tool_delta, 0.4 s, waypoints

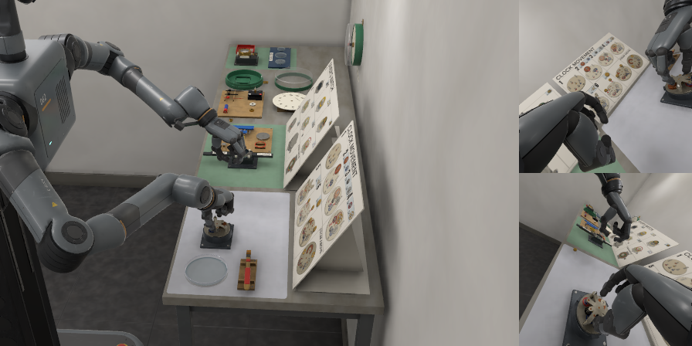R -108 1028 1340, 7 99 12, 47 -14 87, 22, tips 17 19 123, 26 71 125, 6 44 66, -13 42 58. L -73 979 1554, 22 97 -11, -86 24 45, 9, tips 17 -28 107, 26 -64 109, 6 -43 74, -13 -40 66. Base. Camera 1092, 0 55 84, 100 -1 0

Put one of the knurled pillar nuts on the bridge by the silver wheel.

R500500494502500500499t500500500i500501500m500500508r500499507 L500500500500500500501t500500500i500501500m500500499r500500500 B500500500
